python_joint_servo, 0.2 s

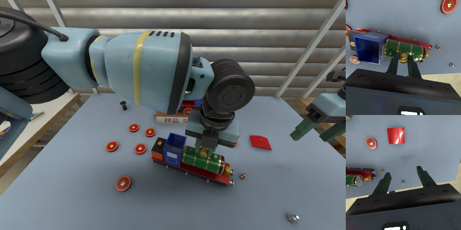R joints 149 70 -101 115 -76 99 -135, 441 -363 180, 0 1 -100, 0 -100 -1, 70. L joints 143 1 -99 95 109 -80 74, 414 -77 133, 0 1 -100, -30 -95 -1, 24. Torso joints 324. Base. Camera 222 4 449, 73 3 -69, 4 -100 0
right.servo_j([2.597, 1.230, -1.760, 2.003, -1.328, 1.720, -2.362])
right.gripper.move(0.070)
left.servo_j([2.490, 0.010, -1.733, 1.659, 1.910, -1.398, 1.287])
left.gripper.move(0.024)
torso.move(0.324)
base.move(0.000, 0.000, 0.000)

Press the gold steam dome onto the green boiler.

right.servo_j([2.596, 1.228, -1.760, 1.996, -1.328, 1.720, -2.367])
left.servo_j([2.465, 0.002, -1.754, 1.659, 1.890, -1.380, 1.290])
left.gripper.move(0.000)
